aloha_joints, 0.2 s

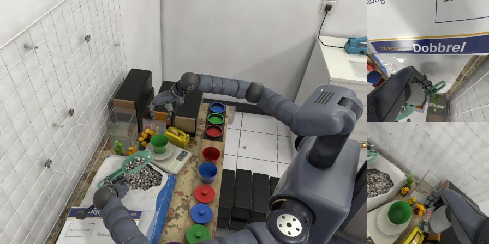R joints 82 30 -66 80 63 -72 26, 678 -113 188, 4 4 -100, 93 37 5, 44, tips 15 18 124, 24 76 125, 6 76 125, -10 40 66, -22 39 60. L joints 91 51 -103 77 -52 42 -14, 692 225 109, 78 -59 -20, 41 24 88, 0, tips 15 -38 124, 23 -52 125, 5 -51 126, -12 -49 122, -27 -49 109. Torso joints 512. Base. Camera 125 691 1044, 36 -65 -67, -86 -50 3
[1.582, 0.887, -1.795, 1.352, -0.911, 0.734, -0.251, 0.00, 0.015, -0.038, 0.124, 0.023, -0.052, 0.125, 0.005, -0.051, 0.126, -0.012, -0.049, 0.122, -0.027, -0.049, 0.109, 1.433, 0.527, -1.144, 1.405, 1.107, -1.255, 0.449, 0.45, 0.015, 0.018, 0.124, 0.024, 0.076, 0.125, 0.006, 0.076, 0.125, -0.010, 0.040, 0.066, -0.022, 0.039, 0.060, 0.512, 0.000, 0.000, 0.000]

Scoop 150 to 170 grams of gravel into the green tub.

[1.590, 0.886, -1.802, 1.362, -0.921, 0.724, -0.228, 0.00, 0.014, -0.070, 0.109, 0.020, -0.038, 0.118, 0.005, -0.043, 0.121, -0.011, -0.043, 0.119, -0.026, -0.047, 0.108, 1.433, 0.528, -1.144, 1.406, 1.107, -1.255, 0.450, 0.46, 0.015, 0.017, 0.124, 0.023, 0.076, 0.125, 0.006, 0.077, 0.125, -0.010, 0.040, 0.067, -0.021, 0.039, 0.060, 0.512, 0.000, 0.000, 0.000]
